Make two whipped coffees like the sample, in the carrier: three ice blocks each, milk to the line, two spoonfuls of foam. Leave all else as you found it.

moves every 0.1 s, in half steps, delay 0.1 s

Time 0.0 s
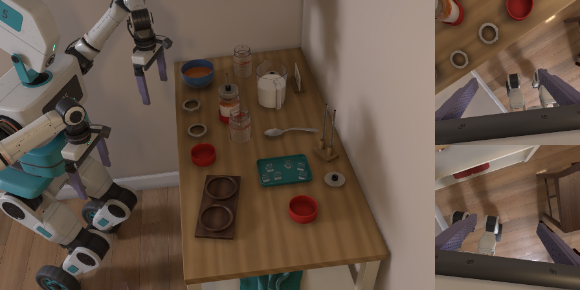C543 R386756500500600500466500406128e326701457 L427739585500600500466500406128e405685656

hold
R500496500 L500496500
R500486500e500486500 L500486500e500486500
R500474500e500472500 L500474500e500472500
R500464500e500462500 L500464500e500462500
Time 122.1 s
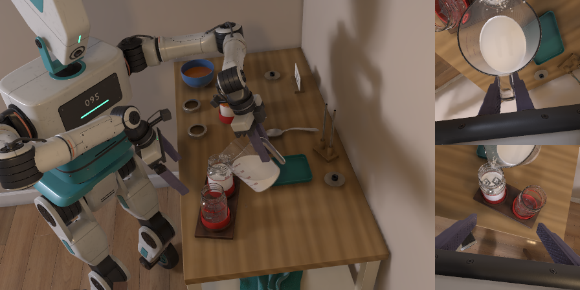C543 R453749493541591509520500402128e379669430 L515741500533594489534499594022e493690582

hold
hold
hold
hold
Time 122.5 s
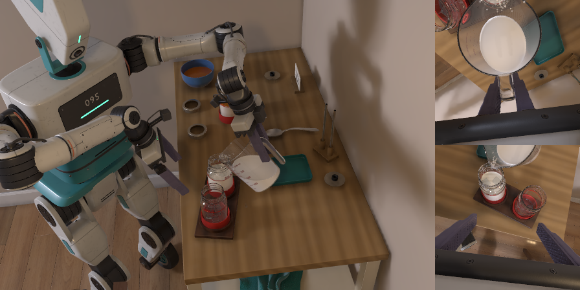C543 R453749493541591509520500402128e379669430 L515741500533594489534499594022e493690582

hold
hold
hold
hold
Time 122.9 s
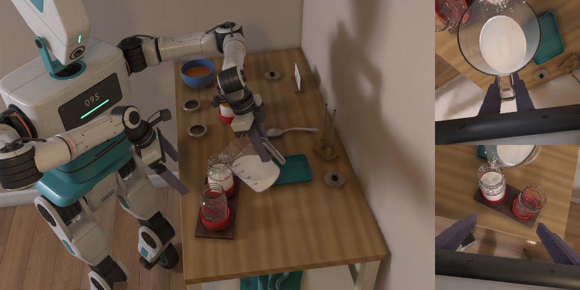C543 R453749493541591509520500402128e379669430 L515741500533594489534499594022e493690582

hold
hold
hold
hold
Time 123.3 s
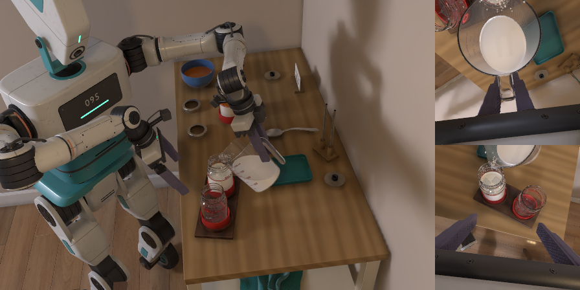C543 R453749493541591509520500402128e379669430 L515741500533594489534499594022e493690582

hold
hold
hold
hold
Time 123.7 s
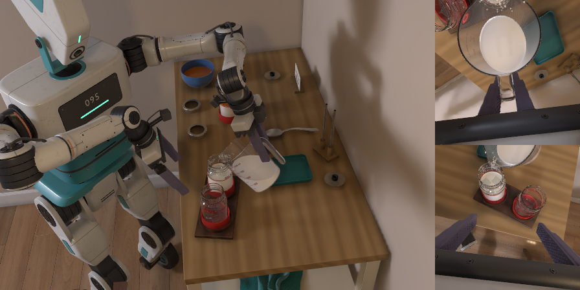C543 R453749493541591509520500402128e379669430 L515741500533594489534499594022e493690582

hold
hold
R489500489500498496500 L498490500
R477500472501496494500 L498480498
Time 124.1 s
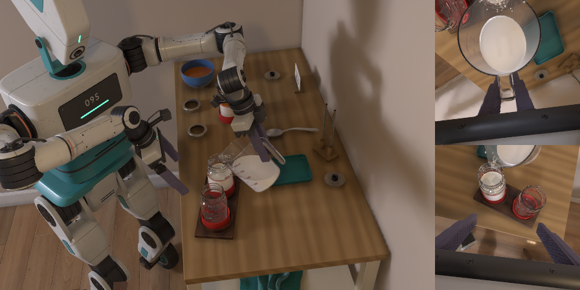C543 R452749493542590509521500402128e379669430 L515741500533594489534499594022e493690582

R461500450503494492500 L496470484500500498500
R447500435503492490500e402512446 L493468469498500496500
R438498428503492490500 L492474459498500496500
R441498432503494490500 L491480455500500496500
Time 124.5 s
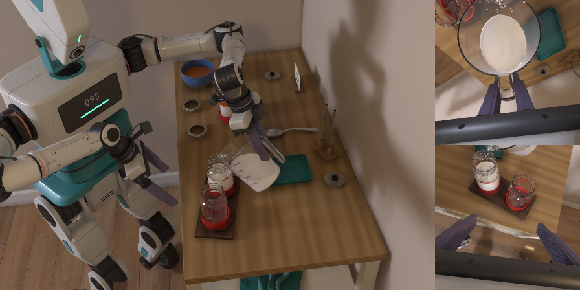C543 R443749481548587513526500403128e364672421 L514736496535593488534500594022e493688579

R454500448501496492500 L489488451500500496500
R472500467500496496500 L489492447
R486500483 L491494451498500498500
R495500494500500500500 L491496453498500496500
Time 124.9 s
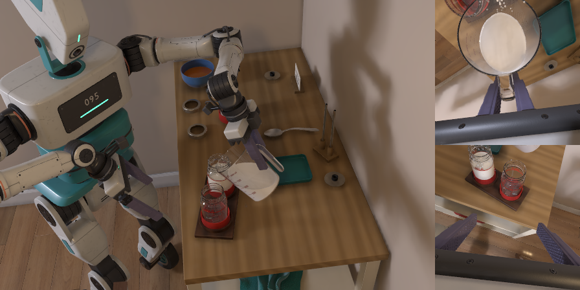C543 R434748471552584516529500404128e343677414 L512734484537592488534499594022e491686568

L489498455498500496500
L489500455
L492508459498500498500
L492516465500500496500
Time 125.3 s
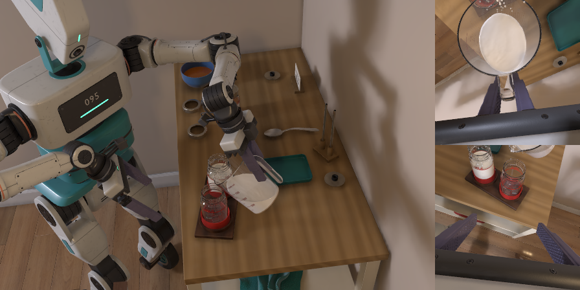C543 R434748471552584516529500404128e342678414 L511735474539591486534499594022e489686558

L494516479500500498500
L497512490
L498506500
L498500502
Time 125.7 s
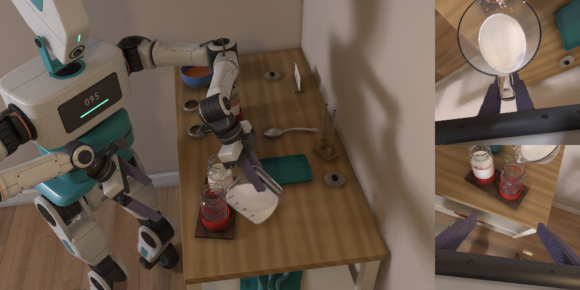C543 R434748471552584515529500404128e342678414 L510739470541590486534499594022e488688554

hold
hold
hold
hold
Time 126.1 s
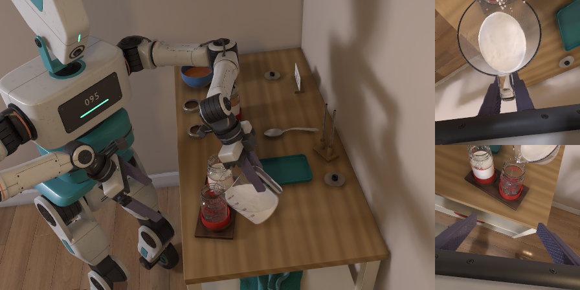C543 R434748471552584515529500404128e342678414 L510739470541590486534500594022e488688554

hold
hold
hold
L494490503497502490500
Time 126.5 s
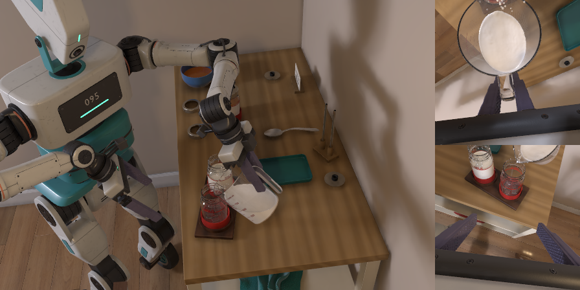C543 R434748471552584515529500404128e342678414 L510739470540590486534500594022e488688554

L490480505494502483500
L489476507492500479500
L488474505494500479500
L486474505494500479500
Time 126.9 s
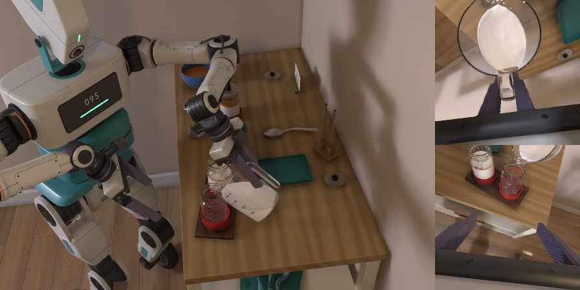C543 R434748471552584515529500404128e342678414 L508735471552583481534500594022e489687556

L484472504492500481500
L488478503495500488500
L494488503499500494500
L496492500
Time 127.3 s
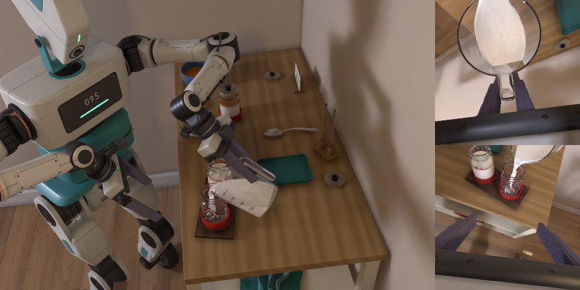C543 R434748471552584515529500404128e342678414 L506731472562576478534499594022e489685557

L496492502498500498500
L496492502498500496500
hold
L496494500500500496500
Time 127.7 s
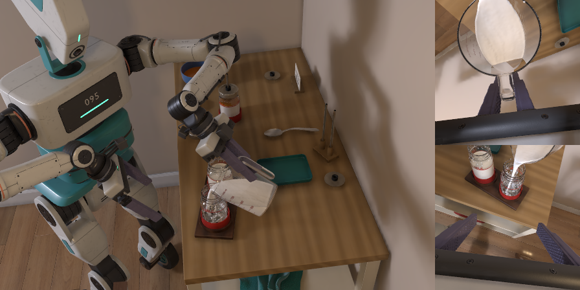C543 R434748471552584515529500404128e342678414 L505730472563574477534499594022e489685558

hold
L496494502498500496500
L496494502498500496500
L496494502
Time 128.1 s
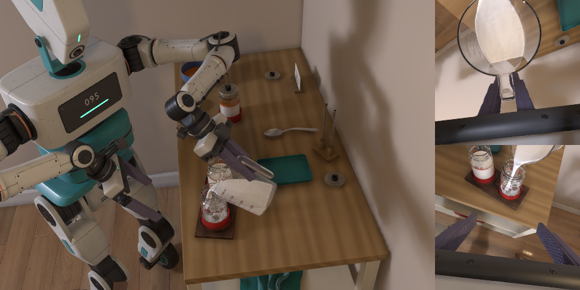C543 R434748471552584515529500404128e342678414 L505730472566572476534500594022e489684557

L496492500500500498500
L496492500500500496500
L496494500498500496500
L496494500498500496500
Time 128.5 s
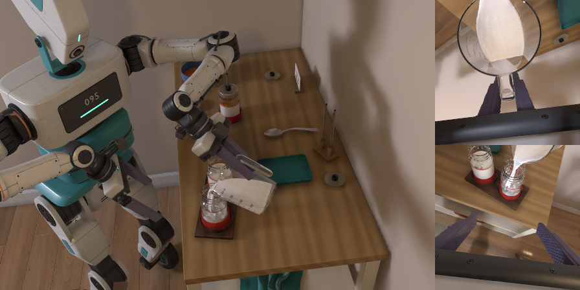C543 R434748471552584515529500404128e342678414 L504729472567570476534499594022e488684557

L496494502500500496500
L494494503500500496500
L496494502498500496500
L496494502
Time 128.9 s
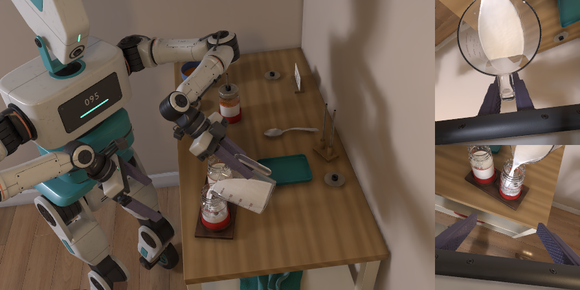C543 R434748471552584515529500404128e342678414 L503728472569568475534499594022e488684557

L496494502500500496500
L496494500500500496500
L496494500500500496500
L494494503498500496500
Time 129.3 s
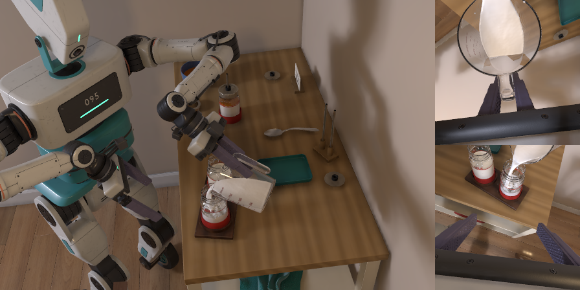C543 R434748471552584515529500404128e342678414 L503727473571566475534499594022e488683557

L494494503498500496500
L496494502500500496500
L496494500500500496500
L496494500498500496500
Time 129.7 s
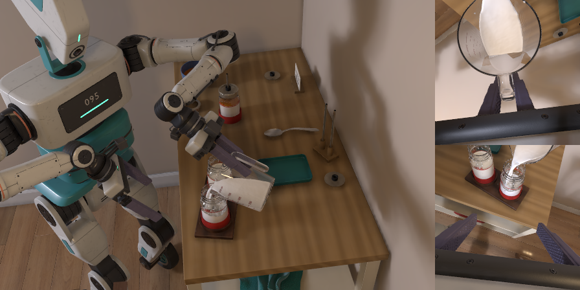C543 R434748471552584515529500404128e342678414 L502726473573564474534499594022e488683557

L496494500498500496500
L496496502
L496496500500500498500
L498496500
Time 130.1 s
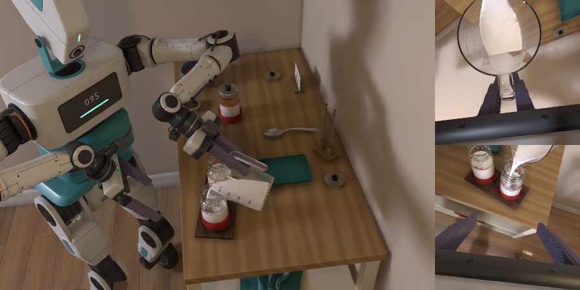C543 R434748471552584515529500404128e342678414 L501725473574562473534500594022e488683557

L498496500500500498500
hold
L498498500500500498500
hold
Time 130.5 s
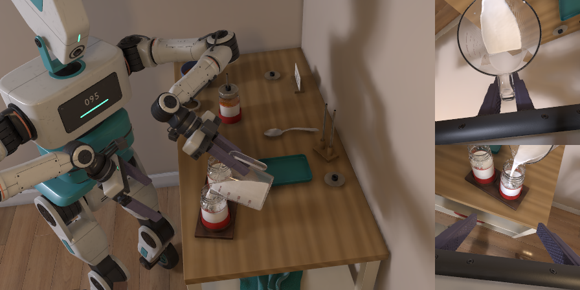C543 R434748471552584515529500404128e342678414 L501725473575561473534499594022e488683556

L500500500500500500500
L508508497503500510500
L516516494506500517500
L521524494506500523500
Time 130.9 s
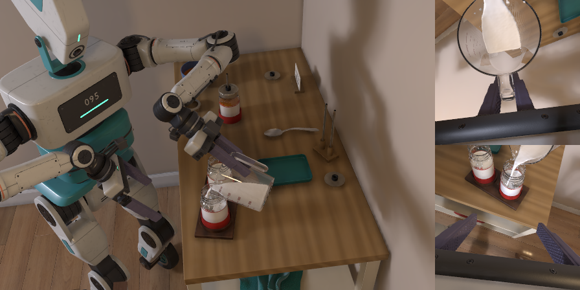C543 R434748471552584515529500404128e342678414 L502726473572565475534499594022e488683557

L521530494509500527500
L521528494511500527500
L517524492508500521500
L508514495503502512500
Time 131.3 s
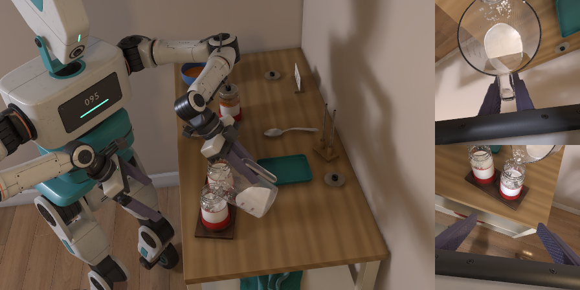C543 R434748471552584515529500404128e342678414 L507733471557580480534499594022e489686557

L502504500
L500498500500500500500
hold
L498498500
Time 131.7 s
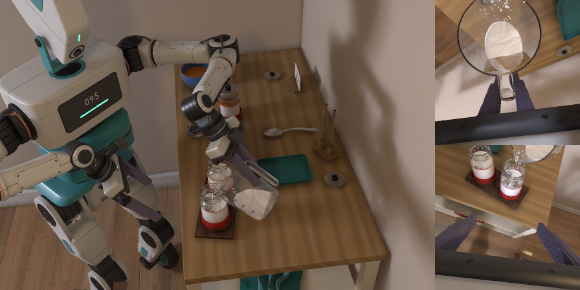C543 R434748471552584515529500404128e342678414 L508734471554582481535500594022e489687557

hold
hold
hold
hold
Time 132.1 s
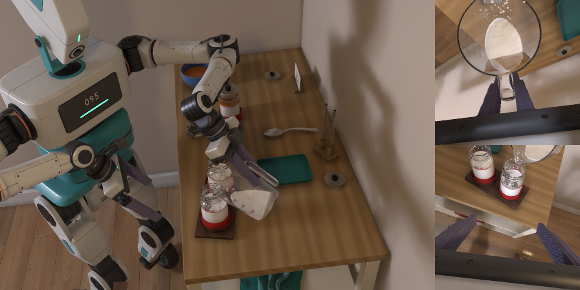C543 R434748471552584515529500404128e342678414 L508734471554582481534499594022e489687557

hold
hold
hold
hold
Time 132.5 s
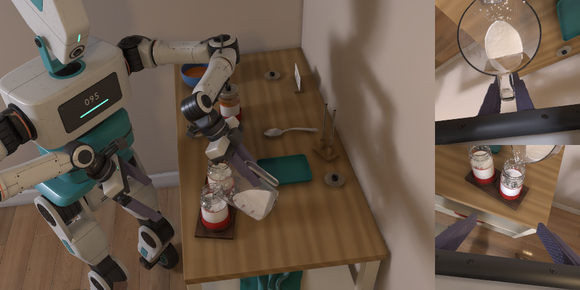C543 R434748471552584515529500404128e342678414 L508734471554582481534499594022e489687557

hold
hold
hold
hold
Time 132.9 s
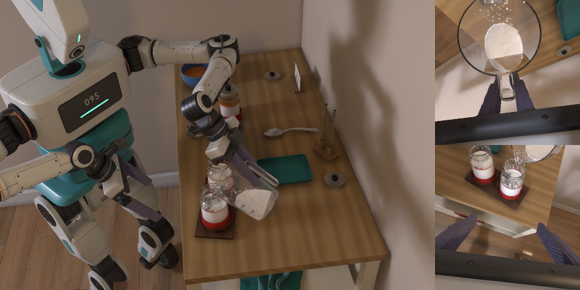C543 R434748471552584515529500404128e342678414 L508734471554582481534499594022e489687557

hold
hold
hold
hold
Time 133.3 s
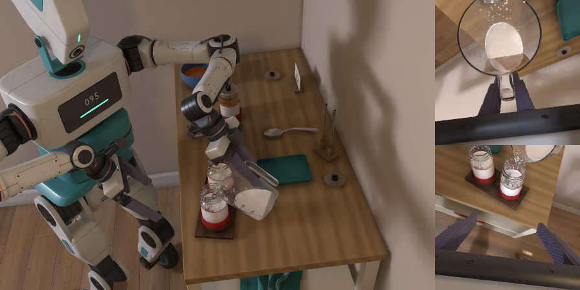C543 R434748471552584515529500404128e342678414 L508734471554582481534499594022e489687557

hold
hold
hold
hold
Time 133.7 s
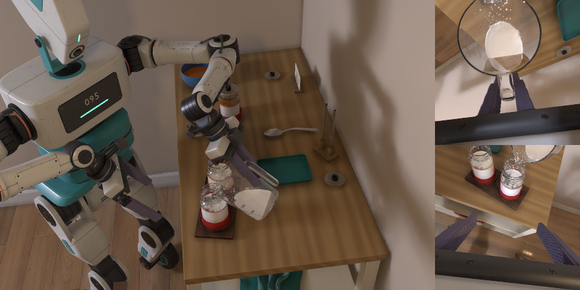C543 R434748471552584515529500404128e342678414 L508734471554582481534499594022e489687557

hold
hold
hold
hold
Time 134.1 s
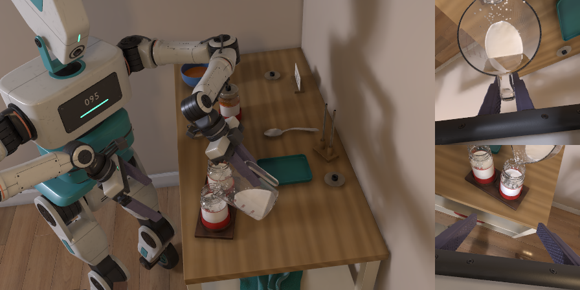C543 R434748471552584515529500404128e342678414 L508734471554582481534499594022e489687557

hold
hold
hold
hold
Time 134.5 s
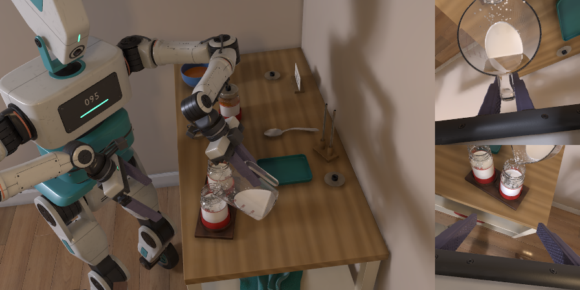C543 R434748471552584515529500404128e342678414 L508734471554582481534499594022e489687557

hold
hold
hold
hold
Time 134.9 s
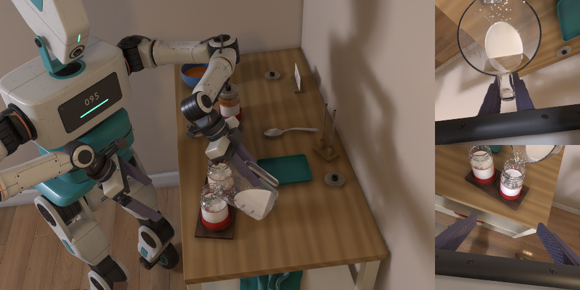C543 R434748471552584515529500404128e342678414 L508734471554582481534499594022e489687557

hold
hold
hold
hold
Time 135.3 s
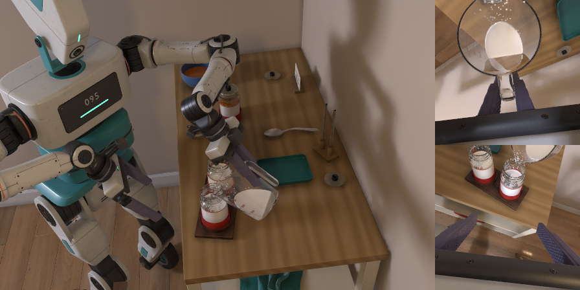C543 R434748471552584515529500404128e342678414 L508734471554582481534499594022e489687557

hold
hold
hold
hold
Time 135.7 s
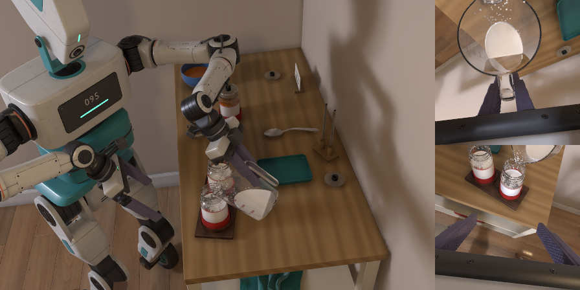C543 R434748471552584515529500404128e342678414 L508734471554582481534499594022e489687557

hold
hold
hold
hold
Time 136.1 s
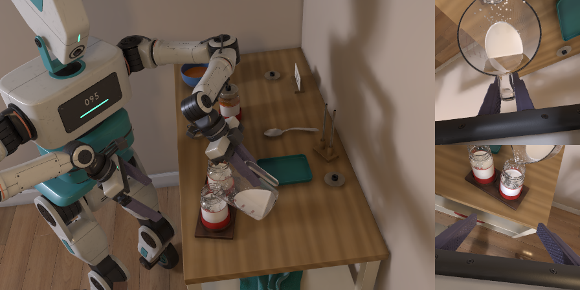C543 R434748471552584515529500404128e342678414 L508734471554582481534499594022e489687557

hold
hold
hold
hold
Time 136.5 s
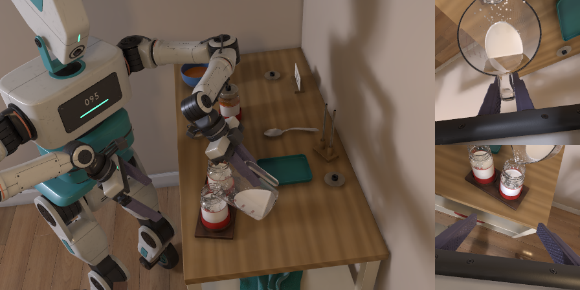C543 R434748471552584515529500404128e342678414 L508734471554582481534499594022e489687557

hold
hold
hold
hold
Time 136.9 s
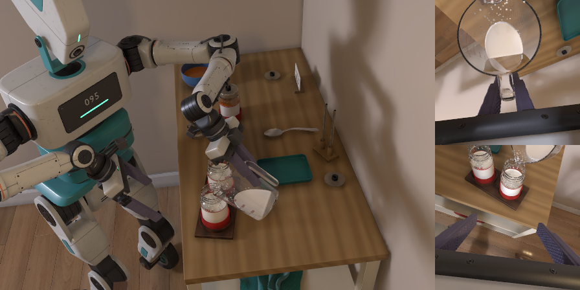C543 R434748471552584515529500404128e342678414 L508734471554582481534499594022e489687557

L500486500
L500470504
L501456512500502504500
L502452524503504506500
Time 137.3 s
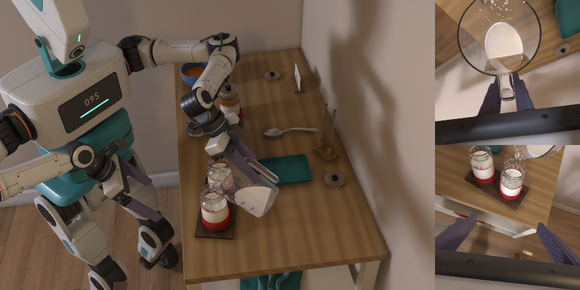C543 R434748471552584515529500404128e342678414 L508730471553582481535499594022e488685557

L506464542503508508500
L508484556503512510500
L511504571505516512500e516506577
L512518581508518515500e513510587
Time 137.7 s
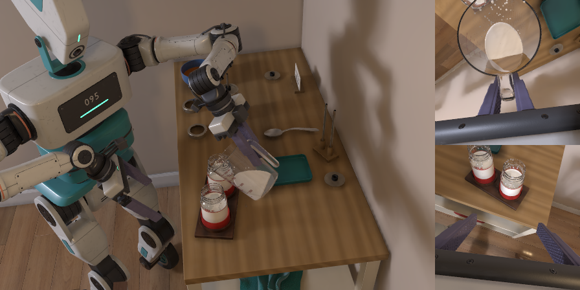C543 R434748471552584516529500404128e342678414 L509724481546586479542500591022e490683566

L513528591510518517500
L514530597512520517500
L514530601512522517500
L514528601512522517500
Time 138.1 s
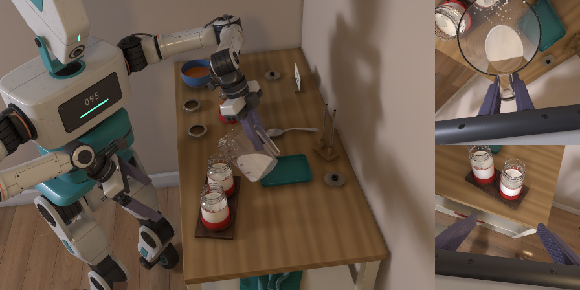C543 R434748471552584516529500404128e342678414 L512731502532593479556500583022e492687586

L514528601514520515500
L514528601514520515500
L517528603514522515500
L517528603516522514500
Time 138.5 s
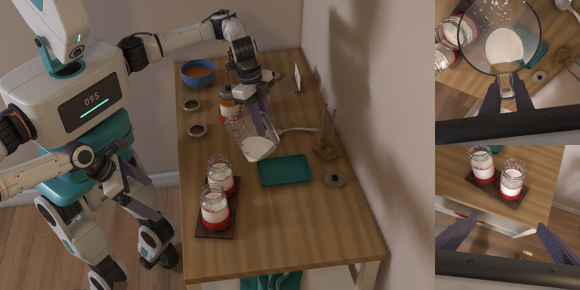C543 R434748471552584516529500404128e342678414 L516737525517597484568500573022e489691604

L515528603516520514500
L515528603518520514500
L517528605517522512500
L517526605517522510500
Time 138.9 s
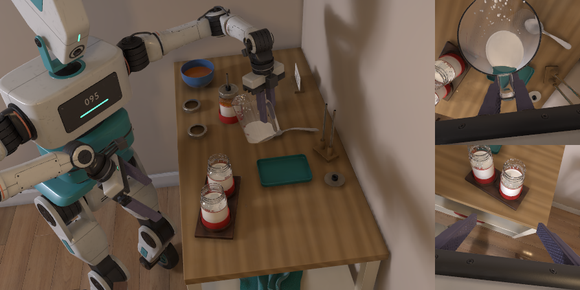C543 R434748471552584515529500404128e342678414 L519744548505600494580500561022e485694616

L517526605517520510500
L517526605519520510500
L519526605519522510500
L519526605519522510500
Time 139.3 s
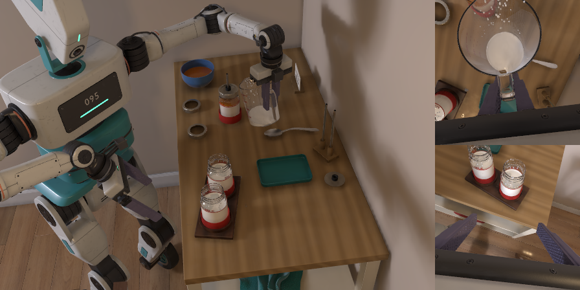C543 R434748471552584515529500404128e342678414 L523750571497600507588499547022e480696624

L519526605519522508500
L519526605521520508500
L519524603521520506500
L518522599519520506500
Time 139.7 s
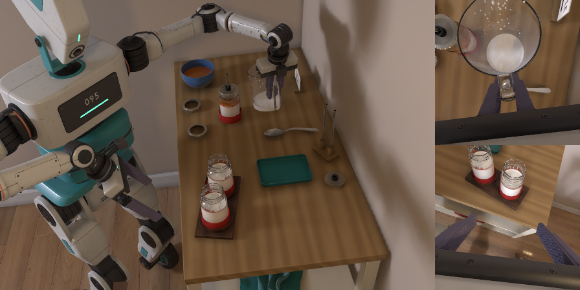C543 R434748471552584515529500404128e342678414 L528757595493597521595500531022e476697629

L517520583517516504500
L513520563514512503500
L508528543510510501500
L505536530506506501500
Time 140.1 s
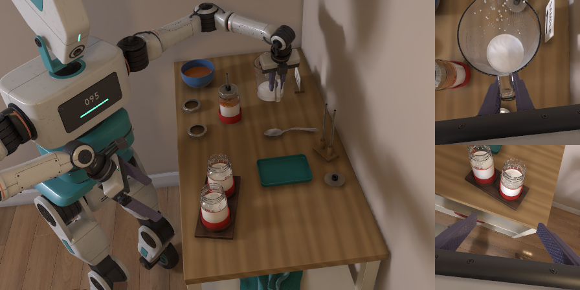C543 R434748471552584515529500404128e342678414 L531762611494594532598499520022e474698632

L504542516504502502500
L502540502
L500528498
L498516500
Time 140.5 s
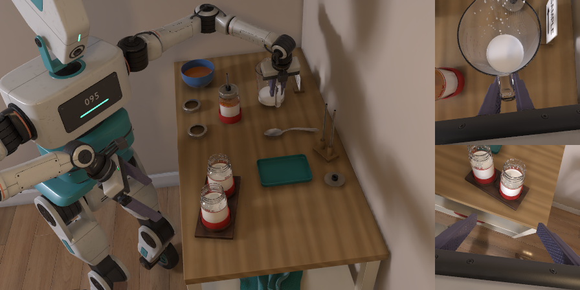C543 R434748471552584515529500404128e342678414 L532771614494594534598500518022e473699633

hold
L500498500502500500500
hold
L500498498
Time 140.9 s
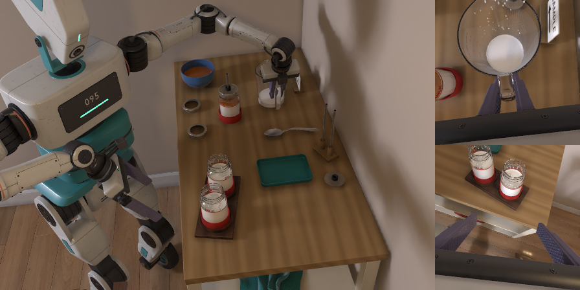C543 R434748471552584515529500404128e342678414 L532773614494594534598500518022e474699632

L500500500502500500522
hold
L498498500
hold
